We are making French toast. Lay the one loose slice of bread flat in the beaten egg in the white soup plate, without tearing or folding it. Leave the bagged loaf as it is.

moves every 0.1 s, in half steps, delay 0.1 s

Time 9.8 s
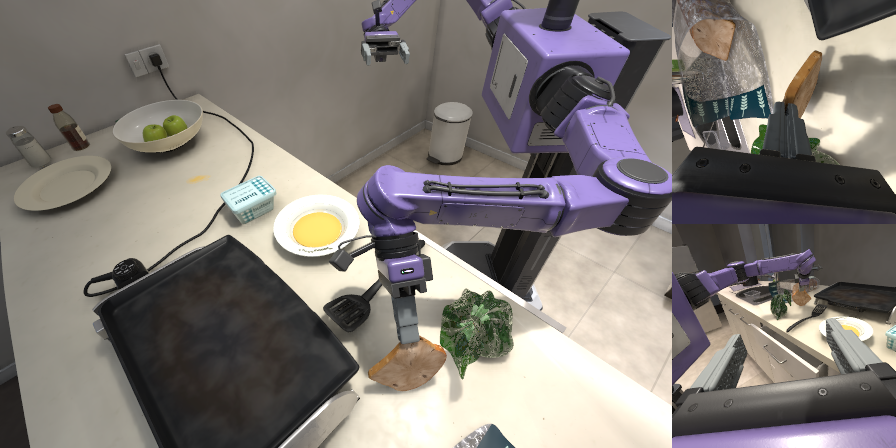C546 R530590490507507400400494493094e591551585 L518625309510576436489565575002e597588341

L478424540489506498500
L468440558491516499500
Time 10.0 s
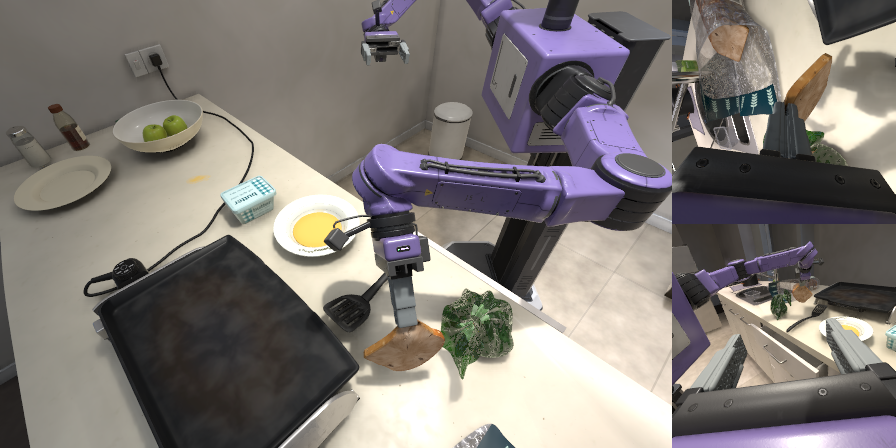C546 R530590490507507400400494493094e591551585 L517617311510573432489568572002e595586341

L454464580494526500500
L445486596497534499500
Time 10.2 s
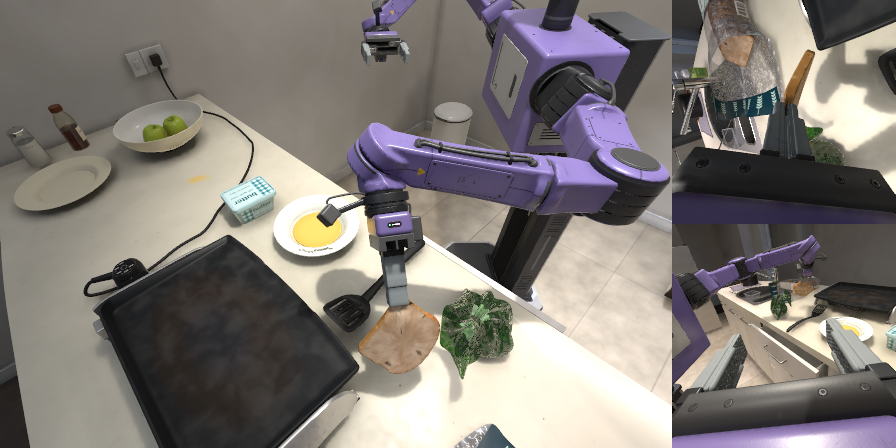C546 R530590490507507400400494493094e591551585 L513612317506571430494570571002e592584342

L439502609499540498500
L436506612500542500500
